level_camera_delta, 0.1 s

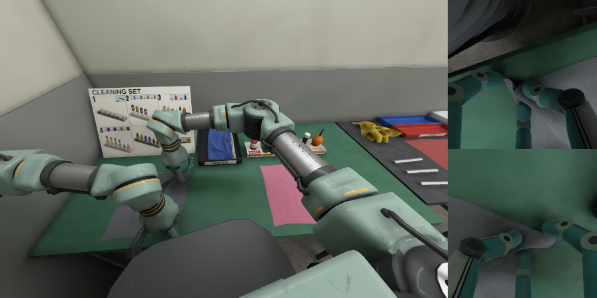R -172 487 373, 2 100 1, 98 -2 -20, 29, tips 0 -10 146, 30 17 147, -20 13 152. L -163 488 169, 3 100 1, -97 3 -25, 29, tips 0 9 146, 29 -17 147, -23 -11 151. Base. Head -17 43. Camera 507, 0 68 73, 100 0 0

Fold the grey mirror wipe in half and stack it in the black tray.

R504509500502500499498t500501500i501500500m512506497 L500506500497500501483t500499500i500499501m513505496 B500500500 E500500
